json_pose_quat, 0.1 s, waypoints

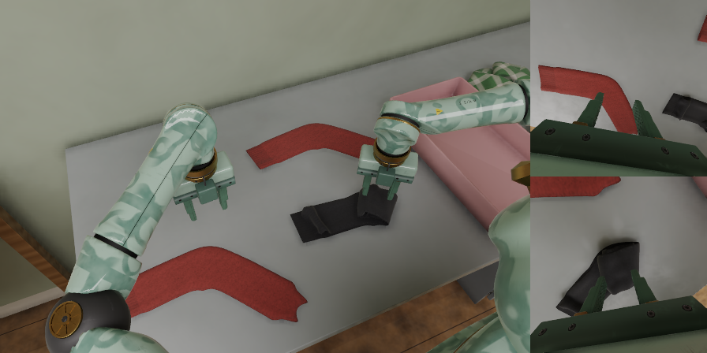R 502 -179 67, -3 -3 -100, -66 -75 4, 44. L 574 191 145, -1 0 -100, -2 -100 0, 52. Base. Camera 161 255 750, 56 -26 -78, -43 -90 -1
{"right": {"position": [0.502, -0.179, 0.067], "rotation": [0.019, 0.936, -0.352, -0.007], "gripper": 0.044}, "left": {"position": [0.574, 0.191, 0.145], "rotation": [0.002, -1.000, 0.011, 0.004], "gripper": 0.052}, "base": [0.000, 0.000, 0.000]}

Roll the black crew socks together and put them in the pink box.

{"right": {"position": [0.493, -0.190, 0.063], "rotation": [-0.041, 0.934, -0.356, 0.015]}, "left": {"position": [0.575, 0.190, 0.145], "rotation": [-0.001, -1.000, 0.012, 0.004]}}
